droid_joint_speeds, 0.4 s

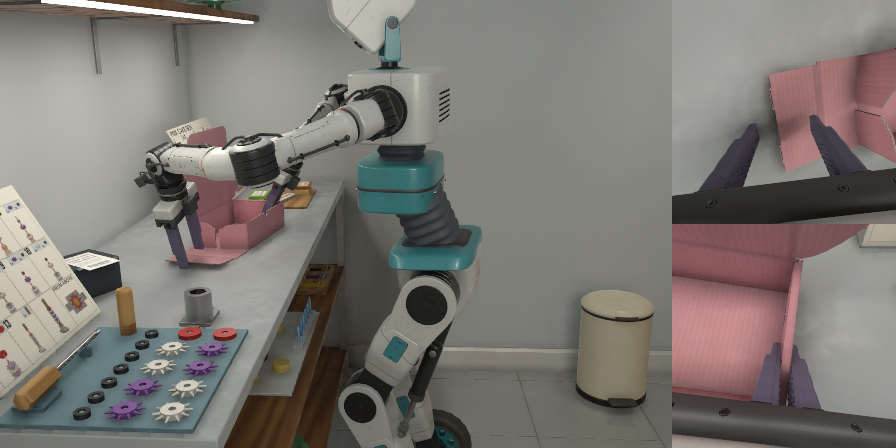R joints 87 33 -109 118 49 -74 96, 474 -108 23, 47 0 -88, 0 -100 0, 9. L joints 68 57 -73 86 95 -79 25, 496 288 32, 0 -32 -95, -1 -95 32, 70. Torso joints 336. Base. Camera -322 1683 512, 30 -92 -25, -95 -30 -3

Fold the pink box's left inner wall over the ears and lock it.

[0.00, 0.00, 0.00, 0.00, 0.00, 0.00, 0.00, 0.94, 0.03, -0.15, -0.06, 0.10, -0.19, -0.02, 0.27, 0.45, 0.000, 0.000, 0.000, 0.000]
